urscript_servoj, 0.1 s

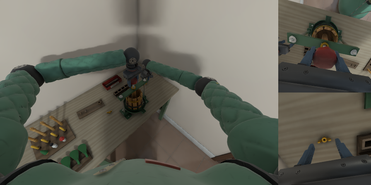R joints 59 18 -79 61 63 -76 0, 912 -66 51, 0 0 -100, -69 73 0, 62. L joints 69 35 -81 116 72 -94 122, 646 41 311, 0 0 -100, -68 73 0, 53. Torso joints 850. Base. Head 0 52. Camera 143 1 861, 61 0 -79, 0 -100 0
servoj([1.0353, 0.3108, -1.3781, 1.0650, 1.1014, -1.3351, 0.0044]) # right
rq_move(112) # right
servoj([1.1998, 0.6118, -1.4119, 2.0313, 1.2639, -1.6480, 2.1302]) # left
rq_move(132) # left
set_torso([0.850])
set_base([0.000, 0.000, 0.0000])
set_head([0.0006, 0.9064])

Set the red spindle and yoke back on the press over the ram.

servoj([1.1966, 0.6121, -1.4137, 2.0306, 1.2614, -1.6450, 2.1209]) # left
rq_move(97) # left
set_base([0.000, 0.000, 0.0002])
set_head([0.0001, 0.9041])
